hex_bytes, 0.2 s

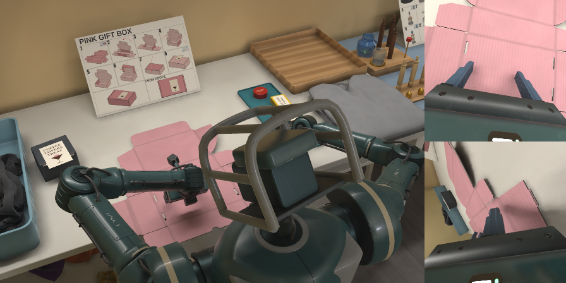R 83 1003 1145, -74 66 13, 66 75 -3, 0. L -132 1009 990, -21 81 55, 94 0 35, 90. Base. Camera 1823, -3 63 77, 100 4 0

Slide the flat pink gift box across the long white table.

9D471E7EB93C7C1918FF06A17DD69A8338067AE2E97FC800800
